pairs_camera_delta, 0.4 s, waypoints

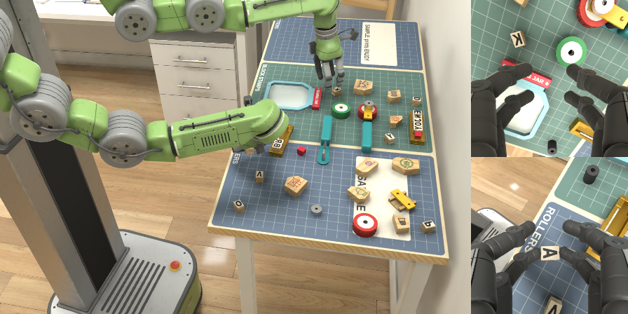R 31 -45 1290, -14 13 98, 95 -24 17, 30, tips 18 -23 146, 18 23 146, -18 18 148, -18 -18 147. L 275 -229 1412, 19 70 69, 19 66 -72, 37, tips 18 26 147, 18 -27 147, -18 -27 147, -18 27 146. Base. Camera 916, -6 -73 -68

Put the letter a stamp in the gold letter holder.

R: position x=+53 y=-48 z=+5 rotation rx=+1.2 ry=+15.0 rz=+14.0 grip=+1 thumb thumb_x=+0 thumb_y=+0 thumb_z=+0 index index_x=+0 index_y=+0 index_z=+0 middle middle_x=+0 middle_y=-8 middle_z=-2 ring ring_x=+0 ring_y=+7 ring_z=-2 | L: position x=+0 y=+0 z=+0 thumb thumb_x=+0 thumb_y=+1 thumb_z=+0 index index_x=+0 index_y=-1 index_z=+0 middle middle_x=+0 middle_y=+0 middle_z=+0 ring ring_x=+0 ring_y=+1 ring_z=+0
